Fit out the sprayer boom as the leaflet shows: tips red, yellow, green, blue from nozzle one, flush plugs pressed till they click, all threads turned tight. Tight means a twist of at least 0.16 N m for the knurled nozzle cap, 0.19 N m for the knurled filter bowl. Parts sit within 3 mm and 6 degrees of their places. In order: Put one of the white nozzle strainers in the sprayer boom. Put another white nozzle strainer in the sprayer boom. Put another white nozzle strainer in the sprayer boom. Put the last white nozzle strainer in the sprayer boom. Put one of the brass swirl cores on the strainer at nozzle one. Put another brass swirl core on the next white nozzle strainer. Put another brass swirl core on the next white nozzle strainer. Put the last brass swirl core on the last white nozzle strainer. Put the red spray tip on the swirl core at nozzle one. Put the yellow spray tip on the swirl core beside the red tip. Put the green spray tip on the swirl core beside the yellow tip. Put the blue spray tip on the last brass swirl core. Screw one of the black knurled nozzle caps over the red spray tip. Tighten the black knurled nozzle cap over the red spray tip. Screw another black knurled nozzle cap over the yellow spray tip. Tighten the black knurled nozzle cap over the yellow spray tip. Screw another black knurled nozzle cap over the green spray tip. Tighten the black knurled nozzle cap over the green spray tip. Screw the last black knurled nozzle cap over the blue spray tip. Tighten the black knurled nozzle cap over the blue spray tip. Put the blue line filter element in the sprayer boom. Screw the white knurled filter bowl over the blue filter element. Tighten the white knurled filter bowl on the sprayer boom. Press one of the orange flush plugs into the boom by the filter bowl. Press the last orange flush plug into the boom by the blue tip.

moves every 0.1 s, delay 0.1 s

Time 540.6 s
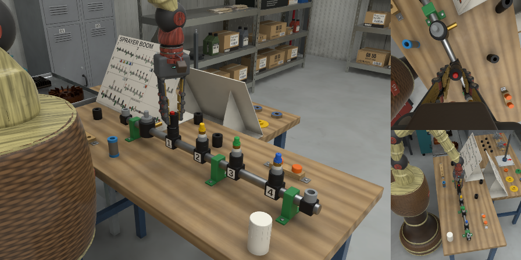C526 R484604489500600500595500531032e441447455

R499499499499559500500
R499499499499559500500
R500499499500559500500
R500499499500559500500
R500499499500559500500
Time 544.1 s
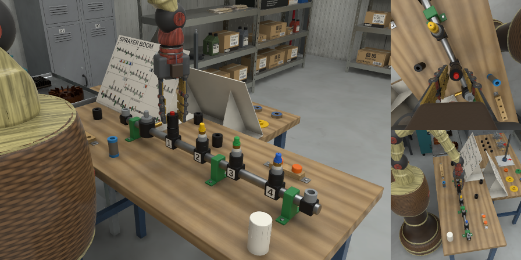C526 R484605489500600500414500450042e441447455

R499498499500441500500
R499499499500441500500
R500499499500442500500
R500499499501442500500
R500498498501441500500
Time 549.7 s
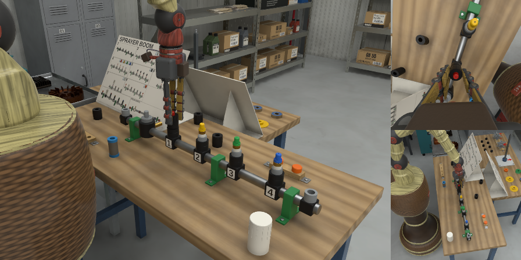C526 R483605489500600501459501409032e441447455

R500498498499559500500
R500498498499558500500
R500498498499558500500
R500498498499559500500
R500498498499554500500
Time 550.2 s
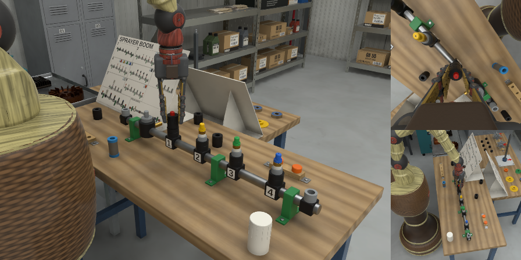C526 R483605490500600500400500499032e441447455

R500498498500543500500
R500498498500531500500
R500498498500521500500
R500498498500514500500
R500498498500509500500
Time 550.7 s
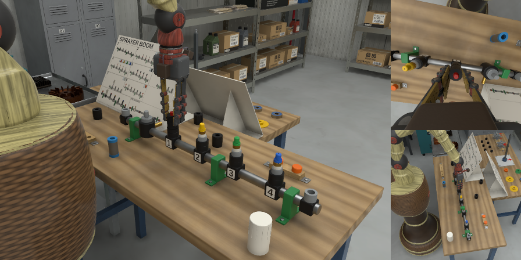C526 R483605489500600500415500553032e441447455

R501498499500506500500
hold
hold
R501498498500501500517
hold
hold
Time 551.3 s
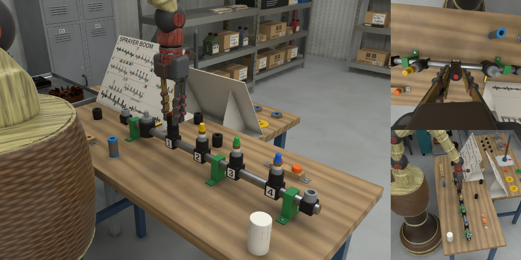C526 R483605489500600500420500560031e441447455

R500498499
hold
hold
hold
hold
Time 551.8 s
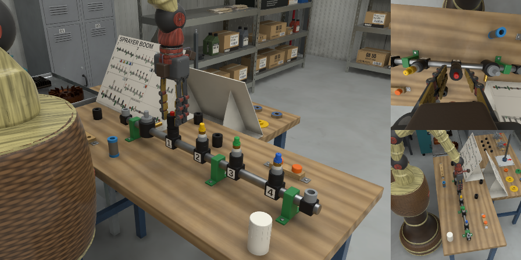C526 R484605489500600500421500561049e441447455

R500499498
hold
hold
R500491499
R499483499500499500500
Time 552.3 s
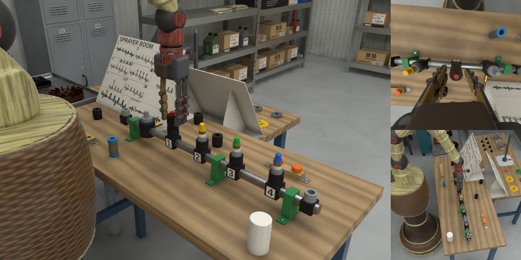C526 R484605489500600500421500561049e441447455

R499475500500496500500
R497474500500492500504
R495477504500484500500
R491482507500477500500
R485488513500472501500
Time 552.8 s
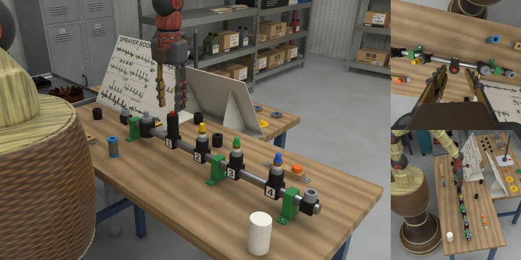C526 R482594491501600500412500547051e435441451

R480492518500469501500
R472497525500467500500
R466500531501465500500
R461505534501463501500
R461509535500462501500
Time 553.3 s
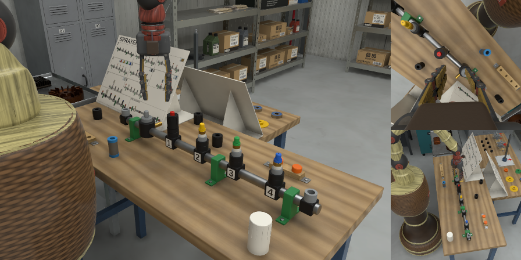C526 R469592503501600500400501491053e429439455

R461512536500460501500
R460512536501459501500
R460512536501459501500
R460512535501459501500
R460512536501459502500
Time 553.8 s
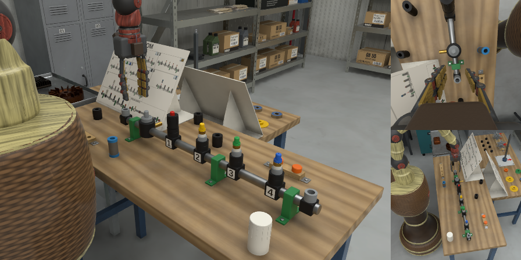C526 R451598521501600499426500433053e422444467

R460512536501459502500
R460512537501460501500
R460513536501460501500
R461515536501461501500
R462517535501462501500
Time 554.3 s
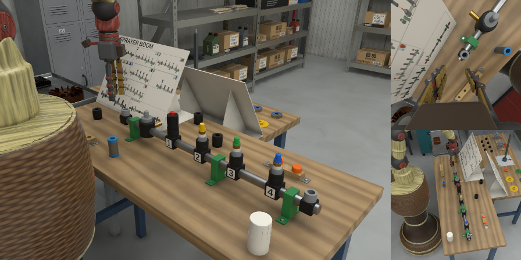C526 R428606542501600499496499400053e414451482

R462518534501464501500
R464519533501466501500
R468517529501469501500
R473515525501471501500
R481513517501475502500
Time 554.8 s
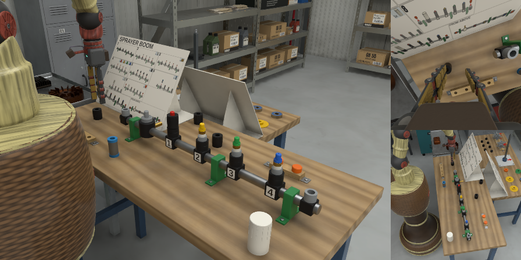C526 R410615559501600499554498416053e405462496

R488512510501481501500
R495509504501489501500
R498505501
R500502499
hold
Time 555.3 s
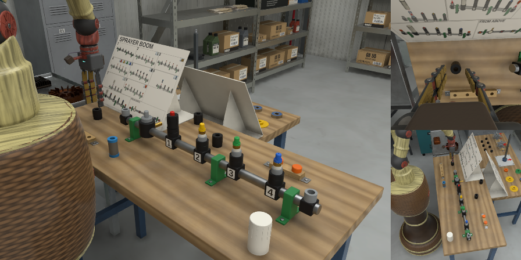C526 R406621563500600499572499431053e402467501

R500499498501500500500
hold
hold
R500498499
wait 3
R500506499
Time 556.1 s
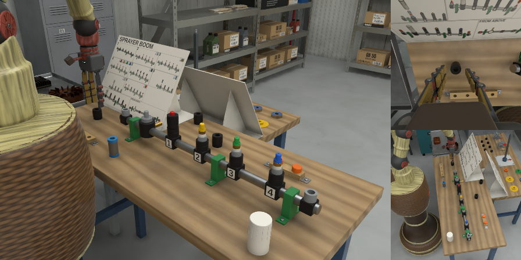C526 R406621563500600500572500431053e402468501

R500513499
R500519498
R500517500
R500513499
R500507499
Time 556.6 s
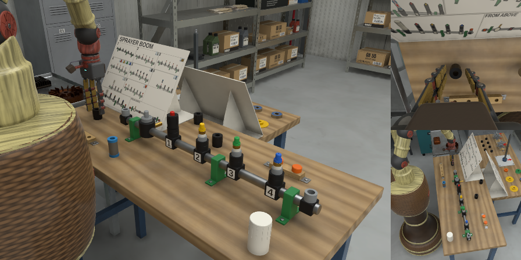C526 R406629563500600500572500431053e402473504

hold
R499500498
hold
R499499499500500500460
R500498499500500500460
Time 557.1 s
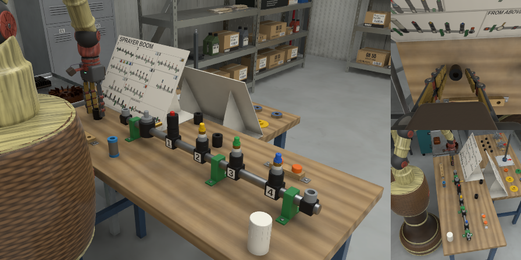C526 R406631563500600500572500431053e402474505

R500498499500500500460
hold
hold
R500498498500500500460
R500498498500500500461
hold
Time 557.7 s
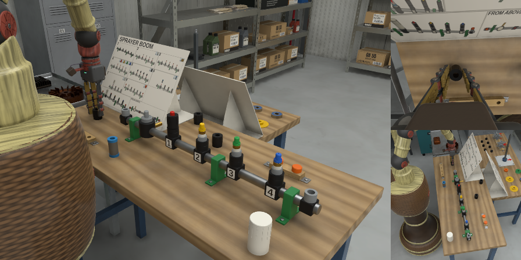C526 R406631563500600500572500431032e402474505

hold
hold
hold
hold
R500490499
R502482497
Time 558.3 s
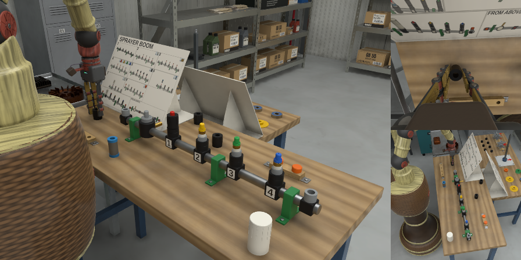C526 R406631563500600500572500431032e402474505

R507475492
R514473485
R521472479
R525472475
R530471470
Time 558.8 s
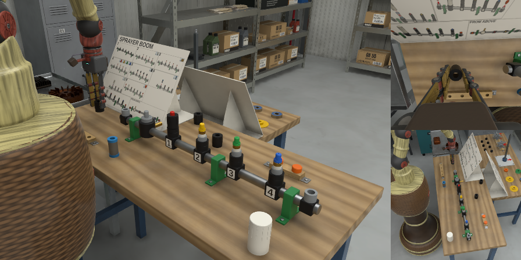C526 R410621560500600501572500431032e405465498

R533469467
R535469465
R536470464
R538474462
R539478461
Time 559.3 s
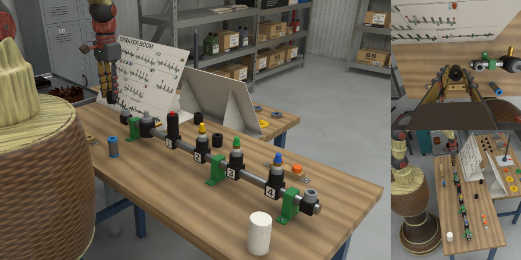C526 R428605542500600501572501431032e413451482

R540482460
R541484460
R541485460
R541485460
R541485460
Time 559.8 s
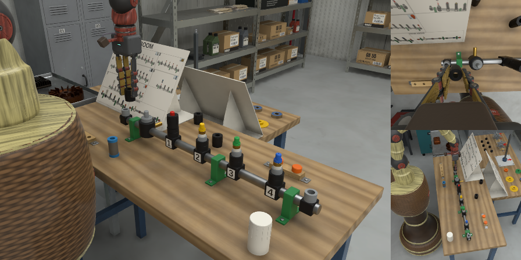C526 R449597522499600501572501431032e421443467

R542485459
R542486459
R541486460
R542488460
R543490459
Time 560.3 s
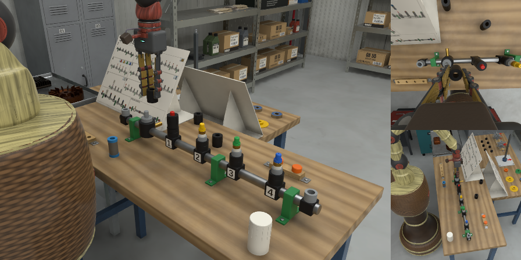C526 R470590502499600501572501431032e428438454

R543494458
R543497459
R542499460
R540499461
R536499464500500500500
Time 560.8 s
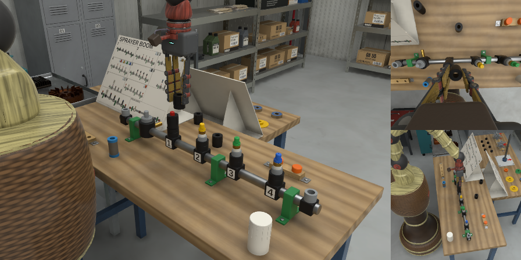C526 R491588482500600501572501431032e436438445

R530500470
R522503478
R514506486
R506507493
R502506498
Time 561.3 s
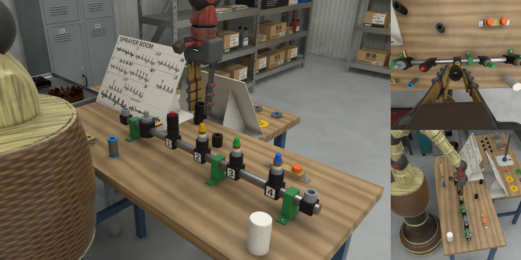C526 R505589469499600501572501431032e444440440

hold
hold
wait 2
R499499499
hold
R498499499
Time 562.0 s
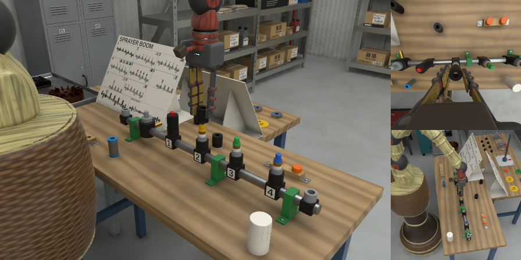C526 R505591468500600500572501431032e445441441

hold
hold
hold
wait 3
R499501500500494499500
R499503500500487499500
